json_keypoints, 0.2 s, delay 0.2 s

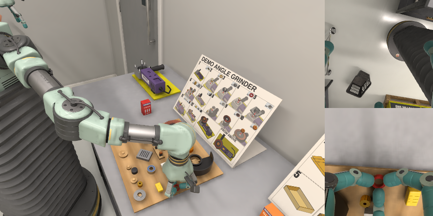R -52 -799 15, 0 0 -100, -30 95 0, 16, tips 0 -16 132, 15 8 132, -13 7 132. L 392 226 338, 0 0 -100, 0 -100 0, 142, tips 0 82 147, 71 -41 147, -71 -41 147. Base. Camera -449 -882 663, 75 25 -61, 32 -95 0
{"right": {"points": [-52.0, -799.0, 134.5, -47.0, -816.1, 14.5, -57.7, -781.8, 14.5], "thumb": [0.0, -16.4, 132.3], "index": [14.5, 7.7, 132.4], "middle": [-13.1, 7.3, 132.3]}, "left": {"points": [391.8, 225.7, 458.1, 391.5, 144.6, 338.1, 391.5, 306.7, 338.1], "thumb": [0.0, 82.0, 146.6], "index": [71.1, -41.0, 146.5], "middle": [-71.1, -41.0, 146.5]}, "base": [0.0, 0.0, 0.000]}

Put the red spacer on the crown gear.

{"right": {"points": [-52.4, -798.0, 157.6, -49.5, -808.0, 37.6, -55.8, -787.9, 37.6], "thumb": [0.0, -14.1, 131.0], "index": [9.9, 5.4, 130.0], "middle": [-8.9, 4.9, 129.5]}, "left": {"points": [391.7, 225.9, 458.1, 391.5, 144.8, 338.2, 391.5, 306.9, 338.1]}, "base": [0.0, 0.1, 0.000]}
